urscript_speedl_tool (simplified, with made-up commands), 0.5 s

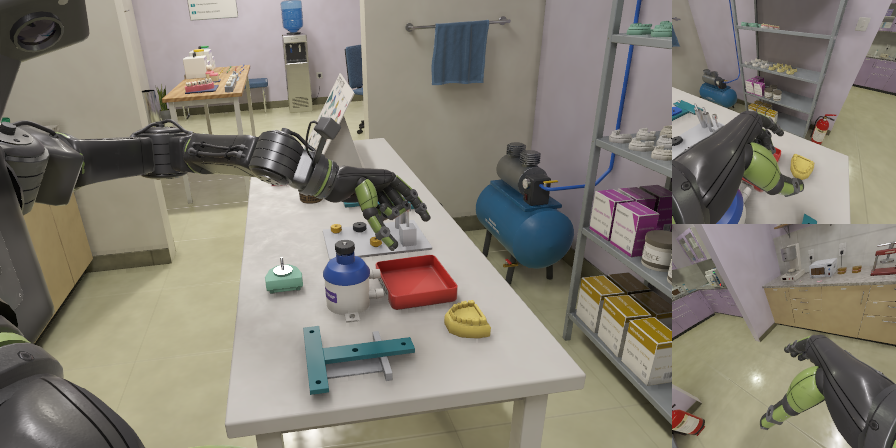R 23 168 75, 70 66 28, 37 0 -93, 96, tips 15 -12 123, 21 106 124, 4 106 125, -13 107 122, -28 104 102. L 89 322 695, 58 72 -38, -65 12 -76, 51, tips 15 -2 125, 15 -92 126, 6 -44 74, -10 -41 66, -21 -38 59. Base. Camera 497, -2 41 91, 100 6 0

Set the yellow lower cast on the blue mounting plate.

right: speedl(in_tool([0.000, 0.000, 0.000, 0.00, 0.00, 0.00]), a=5)
right: rq_move(0)
right: set_thumb([0.000, 0.000, 0.000])
right: set_index([0.000, 0.000, 0.000])
right: set_middle([0.000, 0.000, 0.000])
right: set_ring([0.000, 0.000, 0.000])
right: set_little([0.000, 0.000, 0.000])
left: speedl(in_tool([0.003, -0.024, 0.084, -0.33, -0.49, 0.39]), a=5)
left: rq_move(121)
left: set_thumb([0.000, 0.000, 0.000])
left: set_index([0.000, 0.000, 0.000])
left: set_middle([0.000, 0.000, 0.000])
left: set_ring([0.000, 0.000, 0.000])
left: set_little([0.000, 0.000, 0.000])
set_base([0.000, 0.000, 0.000])
